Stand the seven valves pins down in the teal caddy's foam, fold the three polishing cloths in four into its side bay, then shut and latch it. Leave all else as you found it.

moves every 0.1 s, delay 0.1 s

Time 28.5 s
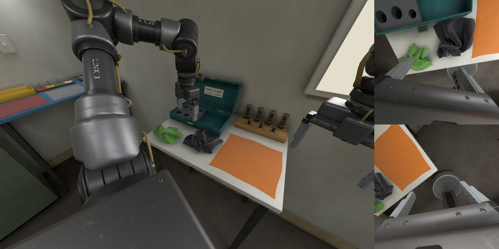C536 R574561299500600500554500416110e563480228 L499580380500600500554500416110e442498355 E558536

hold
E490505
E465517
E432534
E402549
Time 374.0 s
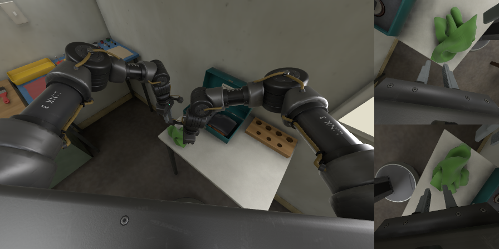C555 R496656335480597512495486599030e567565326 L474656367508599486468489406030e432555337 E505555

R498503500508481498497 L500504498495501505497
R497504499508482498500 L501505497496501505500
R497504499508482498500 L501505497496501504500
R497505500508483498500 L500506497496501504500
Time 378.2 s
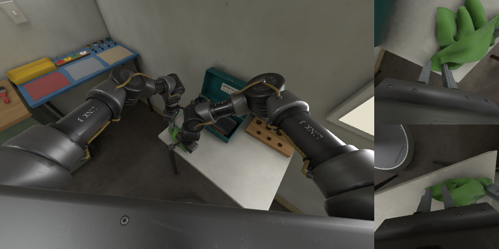C555 R495672331486598514431480569026e557569325 L477672367496599484467484407027e452570334 E505555

R501503500497500498500 L500503500500501500503
R501504500494501495500 L500503499501501499506
R500505500492501493500 L500503498
R500505500492500492500 L499503498501500499504
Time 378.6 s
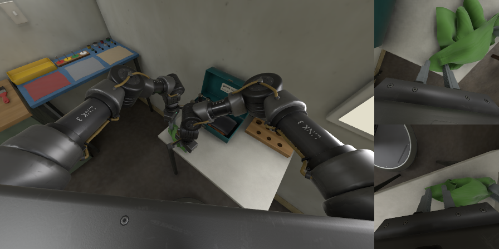C555 R495672331490599509430486570026e554569325 L477672367496599485466485407032e451570334 E505555

R500505500493500493500 L499503497
R500504500494500494500 L499503497500500500503
R500504500 L499503497500500500500
R500504500498500498496 L499503497500500499504
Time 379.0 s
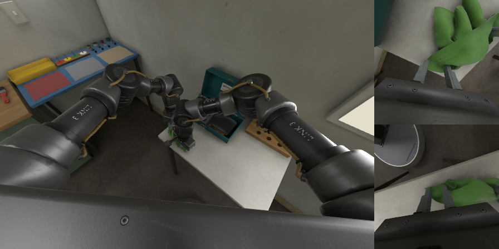C555 R495672331498600501430498571026e547569324 L477672367496599487466486407039e448569335 E505555

L498503497501500499500
R500505500499500499494 L498503498501500499503
L498503498
L499503498
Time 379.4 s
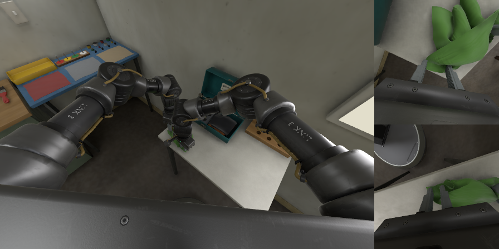C555 R495672332499600501430499571018e546569323 L477672366498599489466489407046e444568335 E505555

L499503498
hold
hold
R501504499499500499497
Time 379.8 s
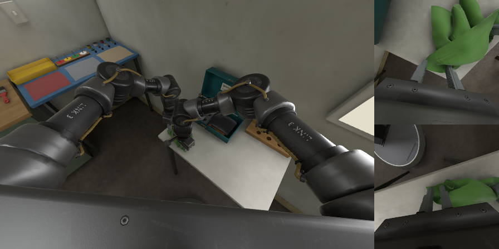C555 R495672332499600501430499571018e546569323 L477672365498599489466489407046e443568336 E505555

hold
hold
hold
R501505499499500500495
hold
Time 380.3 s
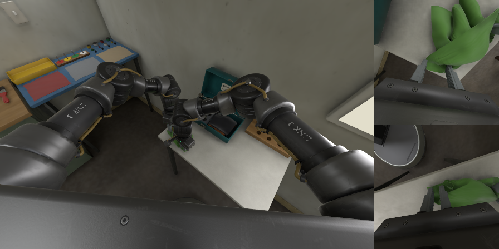C555 R495672332499600501430499571015e546569323 L477672365498599489466489407046e443568335 E505555

R502504498499500499497
hold
R502505499499500499497
R501504499
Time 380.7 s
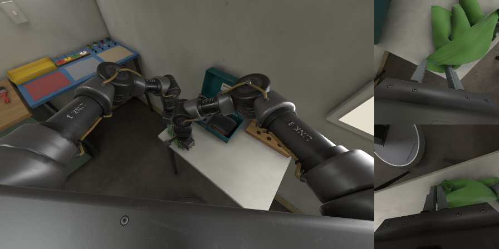C555 R495672331499600501430498571006e546569323 L477672365498599489466489407046e443568335 E505555

hold
hold
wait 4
L499503499496500502500
L499502499493500503500
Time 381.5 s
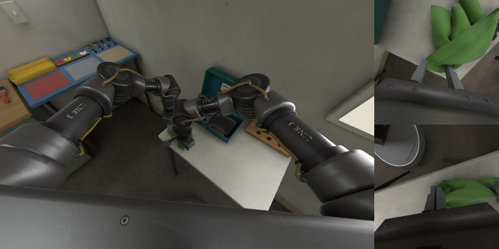C555 R495672331499600501430498571002e546569323 L477672365498599489466489407046e443568335 E505555

L499502499491500504500
L500501499491500503494
L500502500493500502500
L501503501495500502490
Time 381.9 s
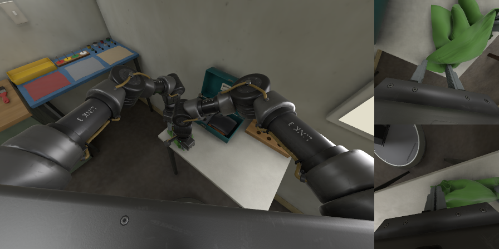C555 R495672331499600501430498571002e546569324 L476671366494598480467480408046e453570334 E505555

L500503502
L501503502497500501493
R501505499 L501503503
L502502503498500501496
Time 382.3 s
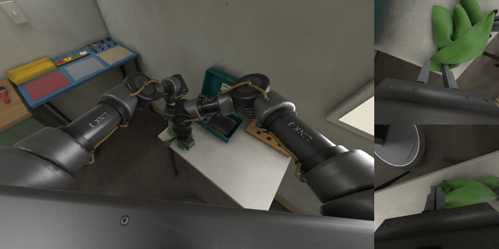C555 R495672332499600501430498571002e546569324 L477672366493597476467475409028e461574331 E505555

hold
L501502501e505502498
L500502500499500500500e500499500
Le498499500
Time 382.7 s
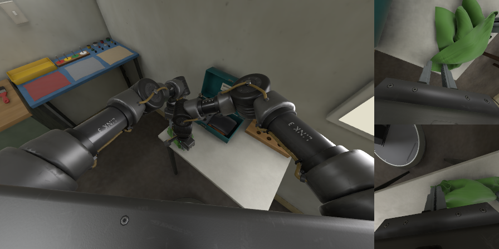C555 R495672331499600501430498571002e546569324 L477672367492596474468473409024e465576329 E505555

L499504500501500499500
L499505499504500498500
L499506499508500497500
L499506500511500496500
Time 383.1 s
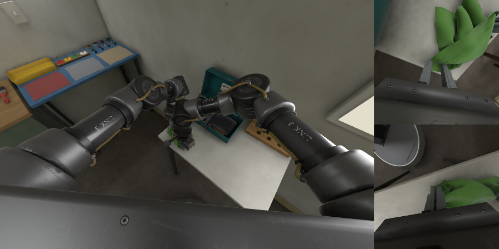C555 R495672332499600501430498571002e546569324 L477672367493597476467475409024e462574331 E505555

L499506500512500495500
L500506500512500495500
L500505500510500495500
L500505500508500497500
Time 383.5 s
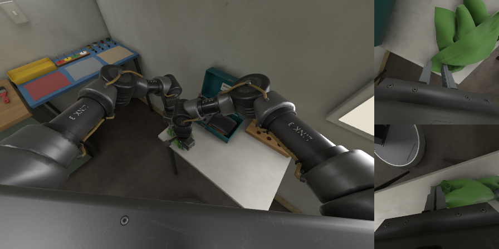C555 R495672332499600501430498571002e546569324 L477673367498600492466492406024e443570335 E505555

L500504500504500498500
hold
hold
L500504501500500500497
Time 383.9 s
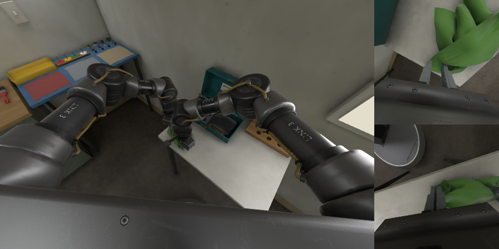C555 R495672332499600501430498571002e546569324 L477673367501600499466500406024e437569336 E505555

hold
hold
hold
L500504501500500499496
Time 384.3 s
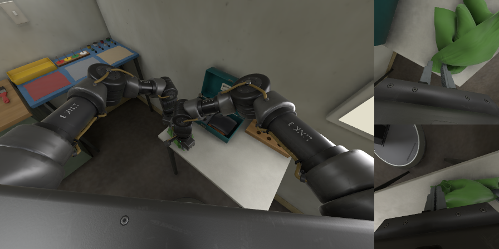C555 R495672332499600501430498571002e546569324 L477673367501600499466499406021e437569336 E505555

hold
L500503501501500500496
L500503501501500500500
L500504501500500500496
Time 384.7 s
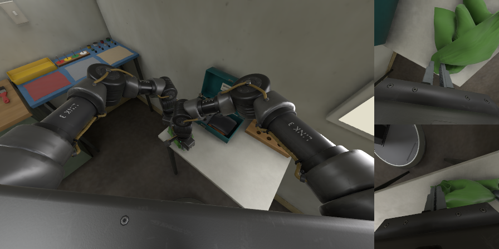C555 R495672332499600501430498571002e546569324 L477673367501600499466500406014e437569336 E505555

hold
L500503501500500500497
hold
L500504501501500500497
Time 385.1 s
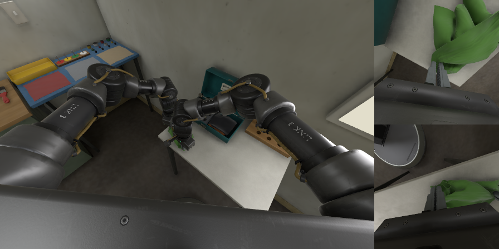C555 R495672332499600501430498571002e546569324 L477673367501600499466499406006e437569336 E505555

hold
hold
hold
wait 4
R502501499499497499500 L500500502500501499500
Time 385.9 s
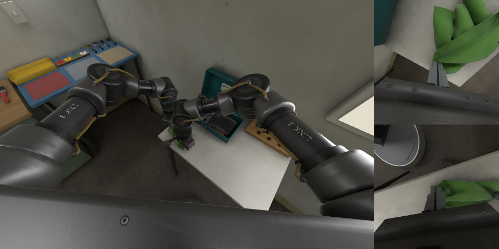C555 R495672332499600501430498571002e546569324 L477673367501600499466500406001e437569336 E505555

R503497499499495499500 L500496502
R503493499500493499500 L499492502500502499500
R503489499501493499500 L499488501500503500500
R503486498501491499500 L500486500500504499500
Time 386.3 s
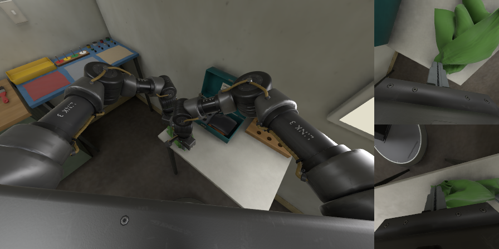C555 R496671330500600501425499566002e546567323 L477671366502600499464500407001e436568335 E505555

R503485498501491500500 L500485500500504499500
R503485499501490500500 L500484501500504499500
R503485500501489499500 L500484501499504499500
R504483500501488499500 L500483501499504499500
